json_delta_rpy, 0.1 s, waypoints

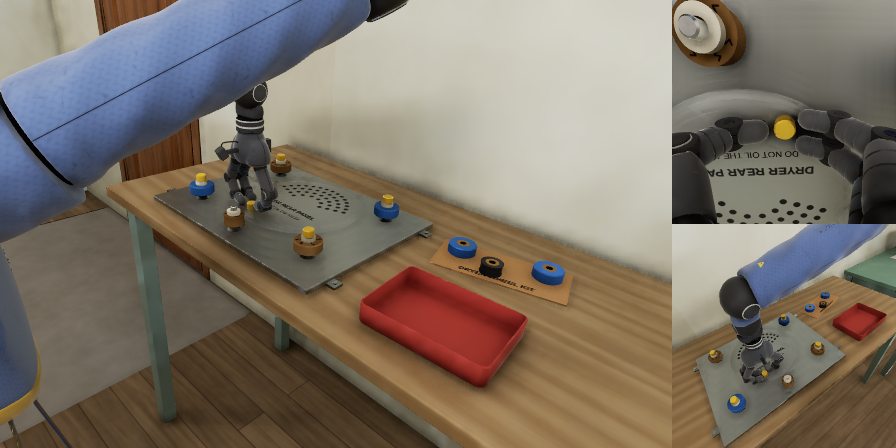R 657 89 12, 1 1 -100, -1 100 1, 28, tips 0 -27 158, 15 23 160, -15 23 160. Base. Camera 140 -768 466, 60 66 -45, 76 -65 6

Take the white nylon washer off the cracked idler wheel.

{"arm": {"position": {"x": -0.1, "y": 0.0, "z": 18.9}, "rotation": {"roll": 0.0, "pitch": -0.2, "yaw": 0.1}, "grip": 0.24, "thumb": {"thumb_x": 0.0, "thumb_y": -2.0, "thumb_z": 1.0}, "index": {"index_x": 0.0, "index_y": 5.0, "index_z": 0.0}, "middle": {"middle_x": 0.0, "middle_y": 5.5, "middle_z": -0.5}}, "base": {"forward": 0.1, "left": 0.2, "turn_left": 0.0}}
